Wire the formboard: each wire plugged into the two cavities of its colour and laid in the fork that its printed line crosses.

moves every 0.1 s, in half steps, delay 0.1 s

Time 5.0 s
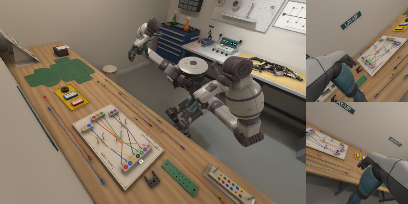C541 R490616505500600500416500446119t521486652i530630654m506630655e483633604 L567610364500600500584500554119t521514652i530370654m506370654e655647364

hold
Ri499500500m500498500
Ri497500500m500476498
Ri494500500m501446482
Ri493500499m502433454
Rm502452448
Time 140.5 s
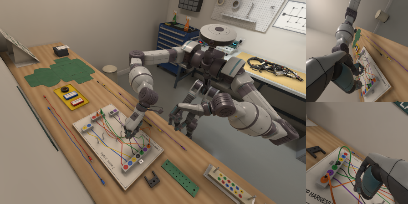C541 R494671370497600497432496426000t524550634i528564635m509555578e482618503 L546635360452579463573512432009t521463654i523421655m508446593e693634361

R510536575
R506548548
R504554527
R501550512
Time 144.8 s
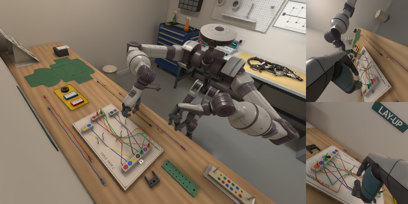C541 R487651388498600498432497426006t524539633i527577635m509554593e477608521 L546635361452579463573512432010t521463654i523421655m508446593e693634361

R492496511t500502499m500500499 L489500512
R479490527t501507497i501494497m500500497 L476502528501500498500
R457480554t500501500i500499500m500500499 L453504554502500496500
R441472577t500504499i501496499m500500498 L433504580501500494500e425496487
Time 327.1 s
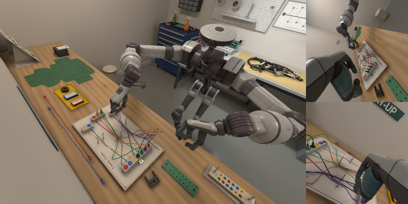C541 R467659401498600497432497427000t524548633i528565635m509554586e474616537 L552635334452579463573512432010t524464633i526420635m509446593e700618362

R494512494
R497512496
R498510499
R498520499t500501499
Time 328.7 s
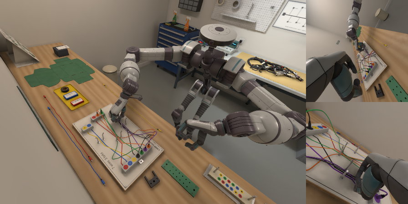C541 R464683402498600497432496427000t524550633i528563634m509554581e474626539 L552635334452579463573513432010t524464633i526420635m509446593e700618362

R500410500
R509388505e498446499
R520380513e498440508
R536386526t503514492i503488492m500500503
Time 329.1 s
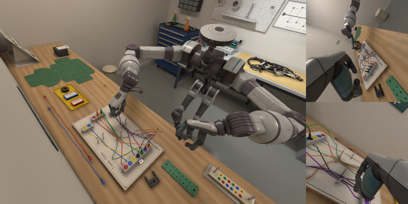C541 R465663403497600497432496427000t524550633i528563634m509555579e473616540 L552635334452579463573513432010t524464633i526420635m509446593e700618362

R550400538t501501498i500502498m500499508
R550416538t500490501i498513501m500499509
R544434532t500489501i498514501
R530458520
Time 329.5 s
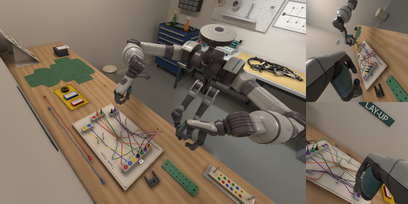C541 R475644410497600497432496427000t524545632i527570634m509554587e473608545 L552635335452579463573513432010t524464633i526420635m509446593e700619362

R518474512t500496500m499500505
R509490505
hold
hold
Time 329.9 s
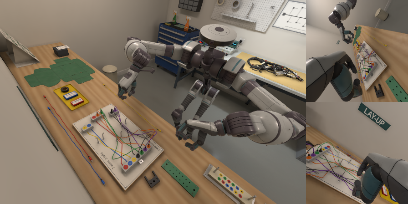C541 R478639412497600497432496427006t524539633i526578635m508554592e473607545 L552635334452579463573513432010t524464633i526420635m509446593e700619362

R500500500
Rt500501500
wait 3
Li500500501
Lt501503505i499495507
Lt500517516i496480517
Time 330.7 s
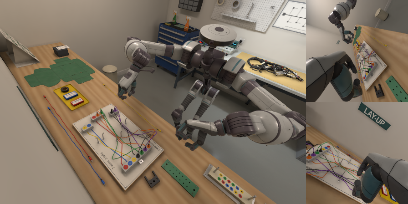C541 R478639412498600497432496427006t524540633i526578635m508554593e473607545 L552635334452579463573512432012t524464634i526419637m509446593e700619362

Lt500534520i496462518
Lt501543513i498462510
Lt499533503i500473500
Lt497517498i500488497
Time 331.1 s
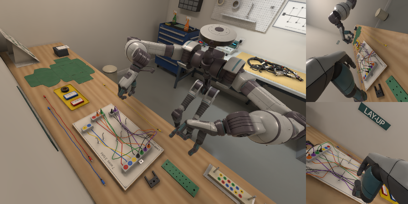C541 R478639412498600497432496427006t524540633i526578635m508554593e473607545 L552635334452579463573512432077t525508654i522375654m509446593e700619362

Lt497506498
hold
Li500497499
B506495500
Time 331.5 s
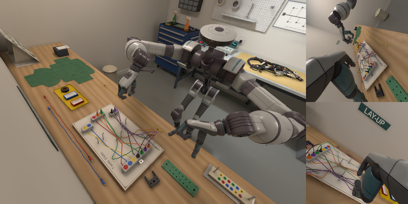C541 R478639412498600497432496427006t524540633i526578635m508554593e473607545 L552635334452579463573512432083t522513652i522374654m509446593e700619362

B517487501
B528478502
B534473503
B535472502
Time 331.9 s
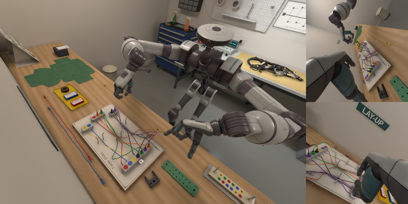C541 R467639410497600497432496427006t524540633i526578635m508554593e461607543 L542635332452579463573513433085t522514652i522372653m509446593e689619360

B531476502
R506494501 B521483502
B509492501
hold
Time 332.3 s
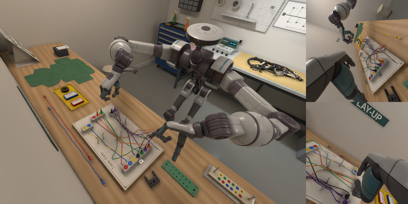C541 R454640407498600497433497426006t524540633i526578635m508554593e449607540 L529636330453580463573512433084t522514652i522372653m509446593e677619359

hold
hold
hold
hold
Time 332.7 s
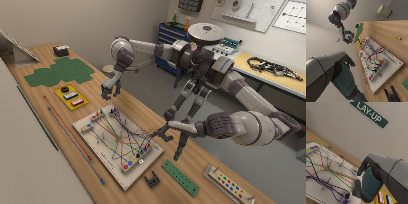C541 R456639408498600497433496426006t524540633i526578635m508554593e450607540 L531635330452579463573513433085t522514652i522372653m509446593e678619359

hold
hold
hold
hold
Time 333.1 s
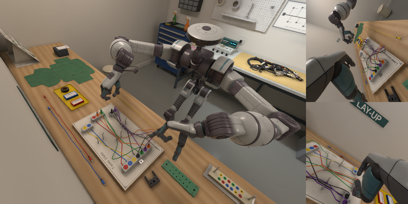C541 R455639408498600497433496426006t524540633i526578635m508554593e449607540 L530635330452579463573513433085t522514652i522372653m509446593e678619359

hold
hold
hold
hold
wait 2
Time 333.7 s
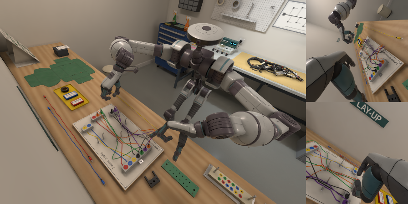C541 R455639407498600497433496426006t524540633i526578635m508554593e449607540 L530635330452579463573512433085t522514652i522372653m509446593e678619359

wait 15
R510508510t501499500i500501500 L498500517t500492502i500503501
R524516522 L493500539t500488501i500506501
R545532542t500499500 L486500574t500486501i500509501
R566546558 L480498601t500488500i500510500
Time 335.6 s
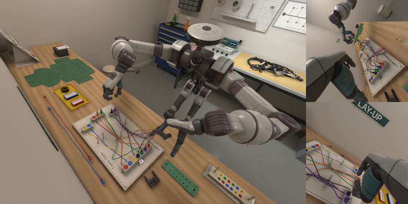C541 R460642412498600497433496426007t524539633i526579635m508554593e449608544 L529635338452579463573513433070t522502653i522379655m509446593e678619359

R580558572 L481500608t499489500i499510500e500488500
R584562576 L482500597500502500500t499489500i499510500e498484499
R583574574 L488500569t500489500i500510500e492494498
R576586566501502498500 L493500544t500489500i500511500e492500498
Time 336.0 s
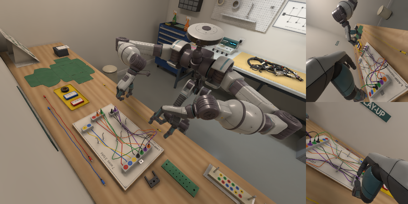C541 R477655427497600497433496426007t524539633i526579635m508554593e449614554 L525635357452579462573512433050t521489653i521392655m509446593e678616359

R560604550 L497502519t500490500i500511500e494500499
R542612536 Lt500491500i500511500
R525608520e502542508 Lt500491500i501511500
R511592508 Lt500491500i501511500
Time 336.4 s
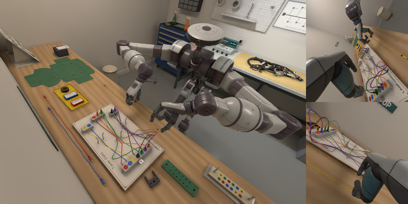C541 R487677435498600497432496427007t524539633i526579635m508554593e450623558 L525635360452579463573512433031t521477653i521406655m509446593e678616359

R504564502 Lt500491500i501511500
R500540500 Lt500491500i501511500
R500518500 Lt500492500i500505500
Lt500497500i500505500
